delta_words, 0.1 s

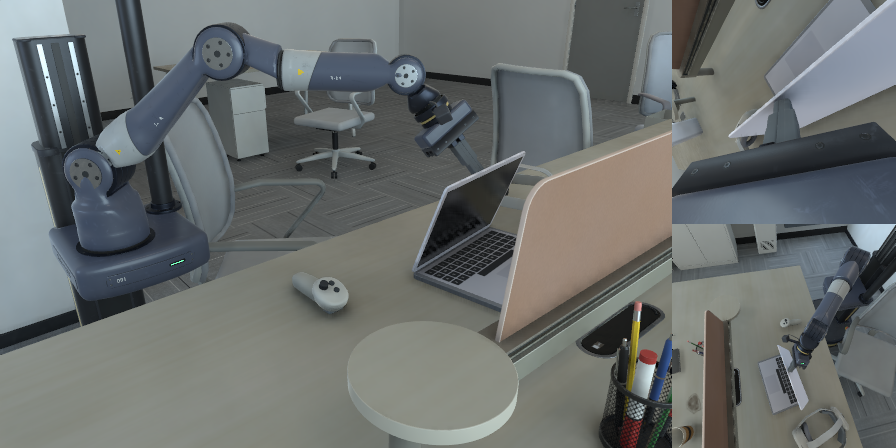R 256 315 982, 60 79 -11, -76 52 -39, 0. Camera 1268, -1 39 92, 100 4 0

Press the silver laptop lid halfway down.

R right 17 down 10 near 18 tipnear 1 ccw 1
